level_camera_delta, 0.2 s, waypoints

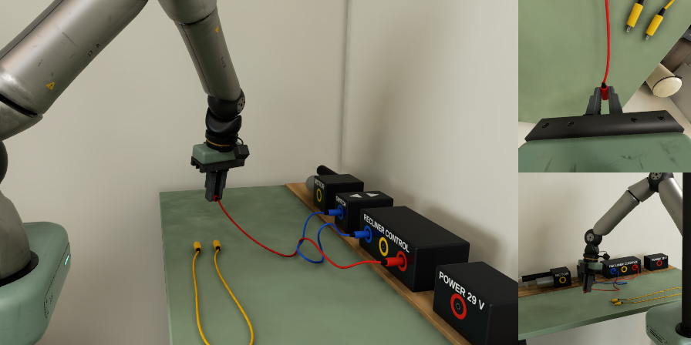R -102 297 1033, -15 97 21, -79 0 -61, 13. Camera 1160, 0 23 97, 100 0 0

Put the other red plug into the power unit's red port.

R520486468500519501487
